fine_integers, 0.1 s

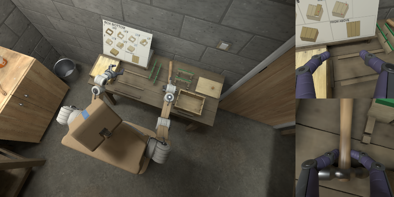R 580 -194 20, 44 10 -89, 22 -97 0, 17, tips 0 -17 145, 0 17 146. L 519 225 201, 81 -11 -57, -14 -99 0, 59, tips 0 38 146, 0 -38 146. Base. Camera -4 -227 1385, 29 12 -95, 35 -94 -1
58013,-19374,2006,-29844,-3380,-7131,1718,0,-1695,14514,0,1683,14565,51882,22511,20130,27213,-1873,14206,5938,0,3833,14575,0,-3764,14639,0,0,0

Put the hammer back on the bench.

58085,-18474,2508,-29929,-2920,-7189,256,0,946,13150,0,-2132,12333,51860,22526,20145,27200,-1863,14205,5976,0,3816,14577,0,-3755,14646,1,7,1
